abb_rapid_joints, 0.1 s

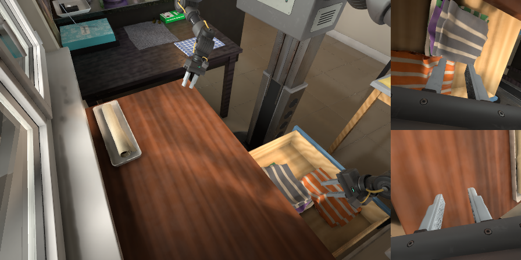R joints 26 47 -98 122 36 -62 -29, 364 -203 910, 58 16 -80, 82 -3 58, 40. L joints 30 80 -112 85 3 25 94, 186 535 850, 14 -49 -86, -8 -87 48, 32. Torso joints 940. Camera 783 602 1606, -32 -57 -76, -86 51 -1
T_ROB_R: MoveAbsJ [25.7,46.8,-97.7,122.1,36.5,-62.1,-28.6], vmax, fine, tool0;
T_ROB_R: g_MoveTo 40.2;
T_ROB_L: MoveAbsJ [29.9,79.9,-112.2,84.7,3.4,24.8,94.1], vmax, fine, tool0;
T_ROB_L: g_MoveTo 32.2;
Set_torso [939.9];

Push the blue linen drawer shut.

T_ROB_R: MoveAbsJ [25.7,46.9,-97.7,122.1,36.6,-62.1,-28.7], vmax, fine, tool0;
T_ROB_L: MoveAbsJ [29.6,81.2,-113.0,88.2,3.9,20.1,87.5], vmax, fine, tool0;
